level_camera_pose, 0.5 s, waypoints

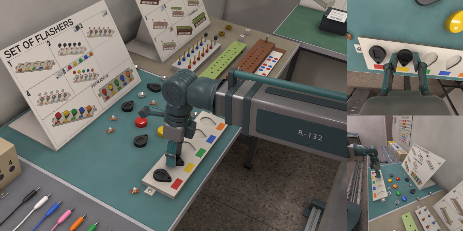R 49 741 732, 0 100 0, 35 0 94, 37. Camera 771, 4 63 77, 100 -6 0
R512685433500600500535500594037

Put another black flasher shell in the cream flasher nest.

R512684433500600500535500594050
